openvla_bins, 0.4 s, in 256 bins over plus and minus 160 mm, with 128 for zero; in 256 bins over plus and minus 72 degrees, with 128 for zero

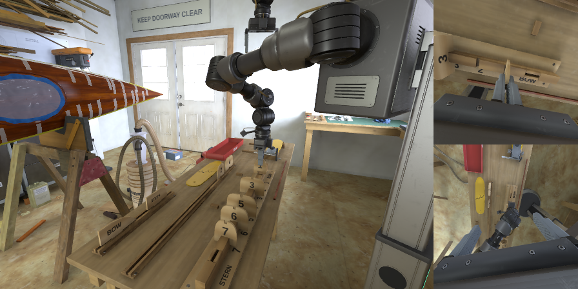R 193 -420 933, 0 96 27, 100 1 -4, 110. L 201 81 967, 0 96 27, 39 -25 88, 6. Base. Camera 455, 0 -96 -28

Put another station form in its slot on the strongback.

128 128 128 128 128 128 255 128 130 128 128 128 128 0 128 128 128
